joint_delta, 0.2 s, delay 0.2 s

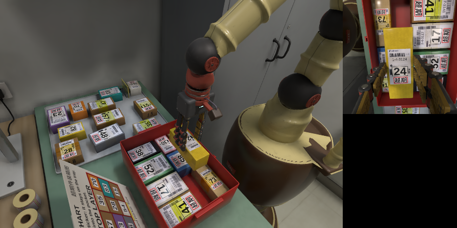R joints -2 -10 27 115 -1 48 80, 438 11 204, 0 -2 -100, 97 22 0, 52. Torso joints 156. Base. Camera 657 395 672, -28 -71 -65, -94 33 5

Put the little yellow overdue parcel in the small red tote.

R392503502498514498603494 B500500500
